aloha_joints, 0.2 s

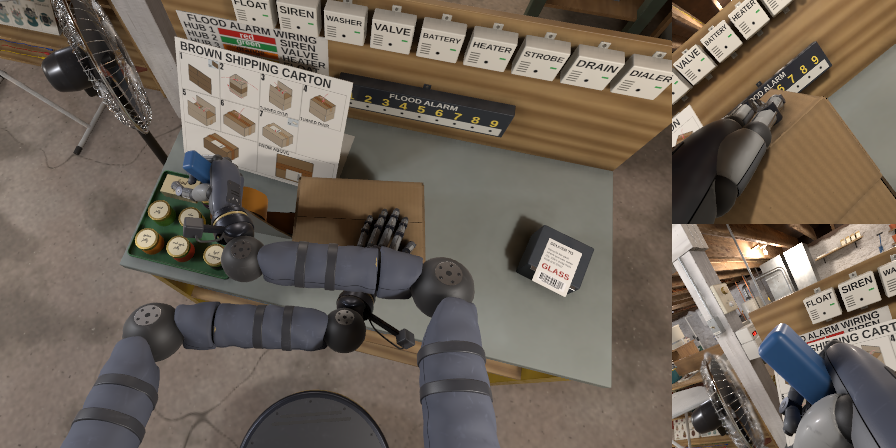R joints 74 11 -87 92 -8 -60 150, 642 148 322, 52 78 -34, 85 -44 28, 10, tips 15 8 124, 21 27 83, 6 38 65, -8 33 63, -17 27 81. L joints 62 -2 -93 93 1 -71 82, 495 -210 139, 38 -21 -90, -81 40 -43, 29, tips 55 -104 74, 27 -143 97, 4 -153 103, -18 -144 98, -40 -123 85. Torso joints 798. Base. Camera 243 -100 992, 37 -2 -93, -7 -100 -1
[1.078, -0.031, -1.630, 1.631, 0.009, -1.246, 1.423, 0.30, 0.055, -0.104, 0.074, 0.027, -0.143, 0.097, 0.004, -0.153, 0.103, -0.018, -0.144, 0.098, -0.040, -0.123, 0.085, 1.292, 0.190, -1.519, 1.610, -0.145, -1.050, 2.622, 0.10, 0.015, 0.008, 0.124, 0.021, 0.027, 0.083, 0.006, 0.038, 0.065, -0.008, 0.033, 0.063, -0.017, 0.027, 0.081, 0.798, 0.000, 0.000, 0.000]

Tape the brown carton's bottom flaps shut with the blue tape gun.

[1.078, -0.033, -1.625, 1.618, 0.039, -1.243, 1.412, 0.28, 0.055, -0.104, 0.074, 0.026, -0.140, 0.101, 0.004, -0.150, 0.106, -0.018, -0.142, 0.100, -0.040, -0.123, 0.085, 1.284, 0.228, -1.469, 1.656, -0.106, -1.054, 2.555, 0.11, 0.015, 0.008, 0.124, 0.022, 0.027, 0.083, 0.005, 0.041, 0.063, -0.010, 0.036, 0.060, -0.016, 0.028, 0.081, 0.798, 0.000, 0.000, 0.000]
